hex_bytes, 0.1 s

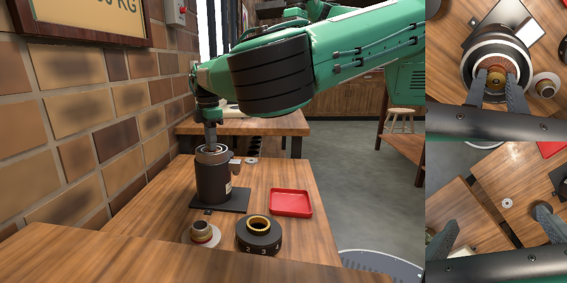R 295 -38 885, 0 100 0, -61 0 -79, 110. L -20 236 678, 0 100 0, 33 0 -94, 27. Camera 429, -2 32 95, 100 6 0

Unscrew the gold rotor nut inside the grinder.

8008008008008008000007FE7FF7FC800801556FF6
